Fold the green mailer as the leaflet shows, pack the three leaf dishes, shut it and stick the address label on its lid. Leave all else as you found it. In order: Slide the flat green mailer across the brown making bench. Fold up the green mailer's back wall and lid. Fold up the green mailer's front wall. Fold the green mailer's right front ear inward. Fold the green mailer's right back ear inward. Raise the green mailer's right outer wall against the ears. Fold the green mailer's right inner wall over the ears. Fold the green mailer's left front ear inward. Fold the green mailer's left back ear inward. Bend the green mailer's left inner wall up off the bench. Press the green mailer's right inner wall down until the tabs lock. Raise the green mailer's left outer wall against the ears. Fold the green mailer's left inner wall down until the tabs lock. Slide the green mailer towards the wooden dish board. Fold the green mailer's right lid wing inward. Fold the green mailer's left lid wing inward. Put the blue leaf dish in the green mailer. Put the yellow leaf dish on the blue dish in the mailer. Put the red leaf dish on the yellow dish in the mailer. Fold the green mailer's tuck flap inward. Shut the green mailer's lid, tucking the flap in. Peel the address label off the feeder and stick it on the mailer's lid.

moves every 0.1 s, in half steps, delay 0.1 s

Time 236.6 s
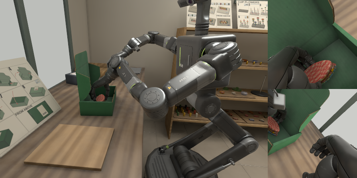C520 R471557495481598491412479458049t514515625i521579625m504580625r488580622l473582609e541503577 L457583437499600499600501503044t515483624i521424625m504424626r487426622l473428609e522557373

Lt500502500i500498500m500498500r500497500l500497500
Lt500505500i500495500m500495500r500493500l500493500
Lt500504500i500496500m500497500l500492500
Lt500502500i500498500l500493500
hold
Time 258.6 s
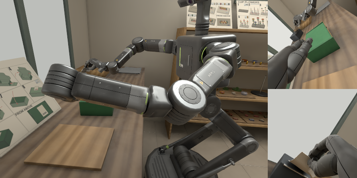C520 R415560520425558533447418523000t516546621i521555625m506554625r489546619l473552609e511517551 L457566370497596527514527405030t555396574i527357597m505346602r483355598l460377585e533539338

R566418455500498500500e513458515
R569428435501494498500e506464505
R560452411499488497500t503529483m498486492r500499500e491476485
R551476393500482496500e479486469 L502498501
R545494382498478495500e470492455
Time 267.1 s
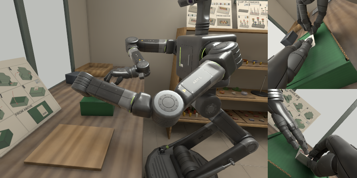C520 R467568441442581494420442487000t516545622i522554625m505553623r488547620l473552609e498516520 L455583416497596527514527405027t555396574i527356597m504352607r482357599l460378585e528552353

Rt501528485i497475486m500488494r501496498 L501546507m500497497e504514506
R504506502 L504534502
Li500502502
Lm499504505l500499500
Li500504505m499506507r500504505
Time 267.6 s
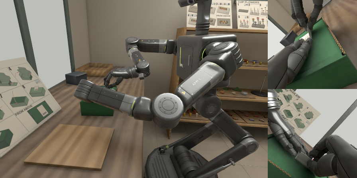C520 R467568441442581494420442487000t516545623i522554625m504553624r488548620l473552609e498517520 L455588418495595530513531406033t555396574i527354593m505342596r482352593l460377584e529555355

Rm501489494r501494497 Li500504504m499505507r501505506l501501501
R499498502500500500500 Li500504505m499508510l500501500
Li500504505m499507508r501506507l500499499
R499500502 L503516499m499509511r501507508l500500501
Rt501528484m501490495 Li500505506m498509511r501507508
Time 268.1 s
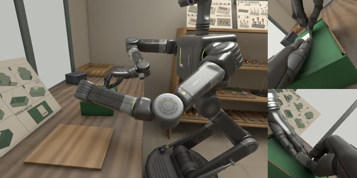C520 R467568441442581494420442487000t516544623i522554625m503553623r488548620l473552609e498517520 L455588418495595531513531406033t555396574i527354594m505343597r482352594l460376583e529555355

Li500505507r501508509
R502498501m502491495r501493496 Li500506507
Lm498509510r501508509
Li500506507m498509510r501508509
Rt500528484m500489494r502493496 Li500506506m498509510r501508509
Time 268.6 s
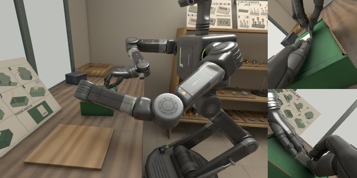C520 R467568441442581494420442487000t516545623i522554625m505553624r488547620l473552609e498517520 L455588418495595532513532406031t555396574i527356596m505344599r482354596l460377585e529555355

Rt500527484i497476486 Lm498511511
Rt500526484i497477486 Li500505505r502508509
Rt500527484i498476486m501491495 Li499506506m498512512r502508508
R502498501i497477487m502492496 Lm498512512
Rt500525486i498480489m501493497r500494496 Lm498512512
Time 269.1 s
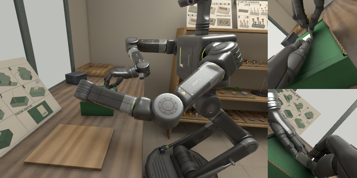C520 R467568441442581494420442486000t516544622i521553624m503552623r489547620l473552609e498517520 L454587419495595532513532406030t555396574i527357597m505345600r482355597l460377585e529555355

Rt499510494i500492496m501497498r500497498 Li499506506m498512512
Rt500498500i501502501m499500500r501500500 Lm498513512
Rt500497500i501503501m500501500r500501500l500501500 Li499506507m498513513
Rt499496500i501503500m499502500r500502500l500502500 Li500505506
Ri500503500m500502500r500502500l500503500 Lm498513513
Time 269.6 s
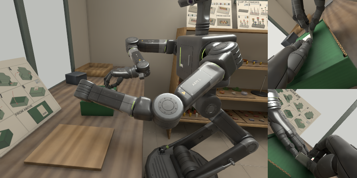C520 R467568441442581494420442487000t517542622i522556625m503554624r488549620l473552609e498517520 L455587419495595532513533406030t555396574i527357597m505346601r482356598l460377585e529555355

Rt499495501i500504500m500504500r500504500l500505500
Rt499489502i500506500m500507500r500512501l500509500 Li499505505
Rt499487503i499505500m501507501r500512501 Lm497514513
Rt499486503r499509501l500507500 Lm497514514
Rt499495501m501502501l499505500
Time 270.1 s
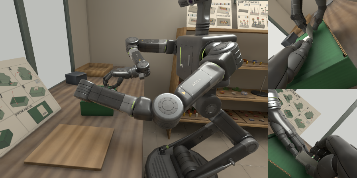C520 R467568441442582494420442487016t515531623i522563625m503562624r488561621l473562609e498517520 L455587419495595532513533406029t555396574i527357598m504346601r482356598l460377585e529555355

Rt500501501 Li500504505
Rr500501500 Li500504504
Rt500502500i500498500 Li500504504
hold
Ri499498500 Lm498514514r503506506
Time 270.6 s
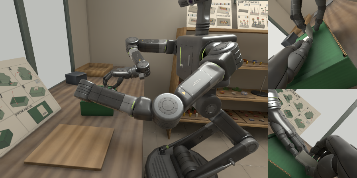C520 R467568441442581494420442487018t515530624i521564626m504563625r488564621l472566609e498517520 L455587419495595532513533406030t555396574i527357597m504346601r482356598l460377585e529555355

R506500501500502500500t500498500i499500500m500502500r500502500l500502500 Li500503504
R525502503497510497500
R547502504496518494500t500496500i500502499m500504500r500504500l500503500 Lm498515514
R565496503497518492500t500495500i500502499m500504500r500504500l500504500e495520467
R566486510498512490500t500497500m500503500l500503500e497506477 Li499504505
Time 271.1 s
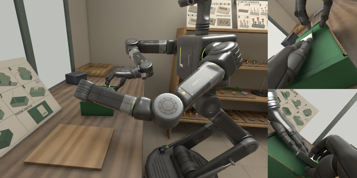C520 R473568442444583497417444494023t515528624i520566625m504567625r488567621l472569609e498519518 L455587419495595532513533406030t555396574i527357597m505346601r482355597l460377585e529555355

R557478528500504485500t500494500i501507500m500506500r500506500l500506500e501490512 Lm497514513r502506507
R544474553501498478500t500497500i501503500m500503500r500503500l500503500e508478559 Li500503503
R515474584504492476500t500494500i500505500m500505500r500506500l500506500e524466612 Li499507507m498515513
R492476604503486475500t500497500m500502500r500503500l500503500e547460658 Li500503502m498515513
R478478615503484475500t500495500i500505500m500505500r500505500l500505500e572458671 Li500502501r502505505
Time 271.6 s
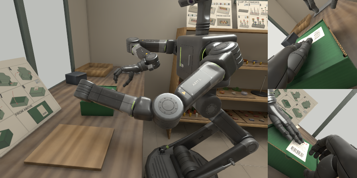C520 R483564453457590498410457493037t515521624i521573625m504574625r488574621l472576609e499517525 L455587419495594532513533406028t555396574i526358599m504347602r482356599l460377585e529555355

R478478615503484475500i500503500m500503500r500502500l500502500e591462667 Li500502500m498515513
R478476615504486476500t500495500i500504500m500504500r500504500l500504500e606468654 Lm498514512
R481478601503486479500e604480624 Li500502500m498514513
R487484562 Lr503505505
Li500500499
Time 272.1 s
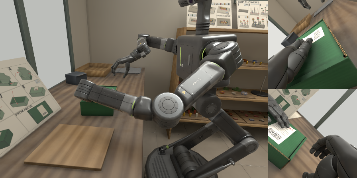C520 R479559479475597495405474481049t514515624i521579625m504579625r488579621l472581609e520509562 L455587419494595532513532406029t555396574i527358597m504347601r482355598l460377585e529555355

R498498499501500498500 Lm498516515r503505505
Li500499499
Li500499499
Li500503504
Li500502503r502506507
Li500501502m498517516
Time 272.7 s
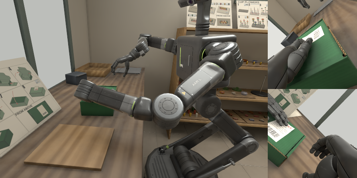C520 R479559480476597495405476481049t514514624i521579625m504579625r488579621l472581609e524508565 L455587419494595532513532406030t555396574i527357596m504346600r482355597l460377585e529556355

Li500498499m498517517
Li500499500
Li500501501
hold
hold
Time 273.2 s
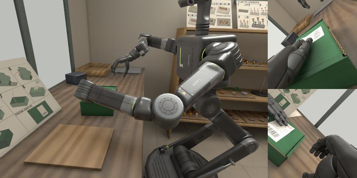C520 R479559480476597496405476481049t514514624i521579625m504579625r488579621l472581609e524508565 L455587419494595532513532406030t555396574i527356596m504346601r482355597l460377585e529556355

L496518500i500501502m498518516
L489516504489502495500
L503516503
L523520502i499500500
L539520500i500500499m496515513
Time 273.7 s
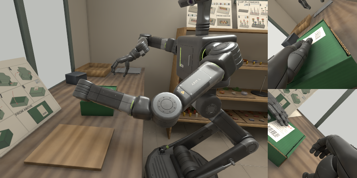C520 R479559480476597496405476481049t514514624i521579625m504579625r488579621l472581609e524508565 L454587419494594533512533406028t555396574i527357598m505348604r483357600l460377585e528555356

L547520499r502503503
R500498500 L551520499m502514513
L552520497i500499500m505514513r502503503
L551520499m506514513r502503503
L551518499m508514513r502503503
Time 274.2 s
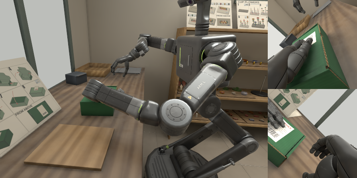C520 R478559480476597496405476481049t514514624i521579625m504579625r488579621l472581609e524508565 L463587419494595532514532406029t555396574i527356596m495348602r482356598l460377585e534558350

L551518499m509514513
L549516498i500499499m510514513r502503503
L536516499m510514513
L522516499i500499498m510514513r501502503
Lm510514513
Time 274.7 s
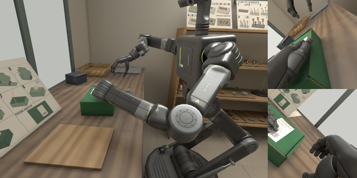C520 R478559480476597496405476481049t514514624i521579625m504579625r488579621l472581609e524508565 L471587420494595531514532406030t555396574i527355596m500348602r483356598l460377585e540560345

Lm511514513
L510516498i500500499m511514513r501503503
L510516507m510514513e489490504
L509516524
L502516534r501502502
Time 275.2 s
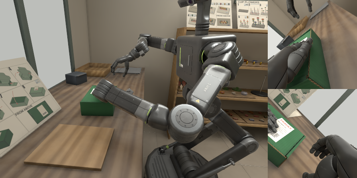C520 R478559480476597496405476481049t514514624i521579625m504579625r488579621l472581609e524508565 L471587420495595532514532406028t555396574i526358599m507348603r483356599l460377585e540560344

L492518536488504497500i501498497r500501501
L477518527m504512511
L467518516i501498496m498512511
L460516506i500498496m494511512r499501501
L454516499i499498496m491511512r499501501
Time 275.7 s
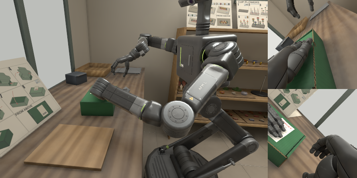C520 R479559480476597496405476481049t514514624i521579625m504579625r488579621l472581609e524508565 L467587426495595532512532406028t555396574i528357598m517348602r484355598l460377585e536559350

L451516496i498498495m490511512
L451516496i498497494m490511511
L452516494i499497494m489511511r498502502
L451516493i500500499m489512512
L460514486i500502504m489513514r497504504
